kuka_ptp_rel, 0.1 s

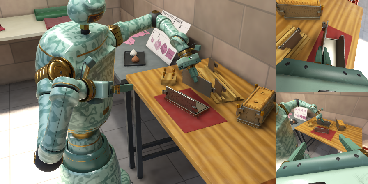R joints 42 46 26 121 -100 122 -73, 375 -279 333, 23 91 -35, 96 -16 22, 110. L joints 114 70 -109 121 -119 51 11, 533 250 127, 55 -36 -75, -55 -83 0, 2. Torso joints 272. Base. Camera 797 -1020 799, -36 79 -50, 92 40 -4

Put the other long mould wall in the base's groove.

R: PTP_REL {A1 -0.07, A2 -0.02, A3 0.07, A4 0.05, A5 0.01, A6 0.01, A7 0.00}
L: PTP_REL {A1 -1.64, A2 -0.39, A3 -0.29, A4 1.24, A5 -4.64, A6 0.02, A7 4.23}
L: GRIP(0.3)
